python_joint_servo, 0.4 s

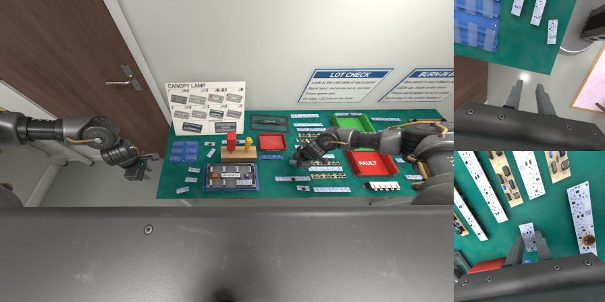R joints 63 48 -112 89 -40 -24 44, 464 -383 18, 17 -3 -99, -98 14 -17, 24. L joints 82 54 -120 124 -60 -24 -116, 352 349 142, 1 0 -100, -100 0 -1, 28. Torso joints 865. Base. Camera 116 0 783, 48 0 -88, 0 -100 0
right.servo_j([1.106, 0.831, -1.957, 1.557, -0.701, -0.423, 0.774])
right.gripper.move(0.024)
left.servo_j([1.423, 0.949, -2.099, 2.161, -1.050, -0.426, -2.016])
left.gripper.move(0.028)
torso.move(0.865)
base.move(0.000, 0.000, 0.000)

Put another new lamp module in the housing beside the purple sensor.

right.servo_j([1.224, 0.876, -1.968, 1.718, -0.824, -0.448, 0.890])
right.gripper.move(0.018)
left.servo_j([1.425, 0.951, -2.098, 2.162, -1.051, -0.425, -2.016])
